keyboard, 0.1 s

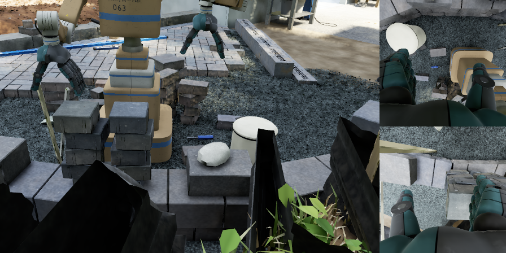R -526 532 1293, 0 100 0, 100 0 5, 156, tips 0 -96 181, 43 93 184, 14 93 184, -14 93 184, -43 93 184. L 86 438 1608, -2 100 0, -100 -2 -8, 156, tips 0 97 180, 43 -93 183, 14 -93 183, -14 -93 183, -43 -93 183. Camera 1218, 2 47 88, 100 -5 0

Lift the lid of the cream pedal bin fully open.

L> a3 f4 s2 q3 j1
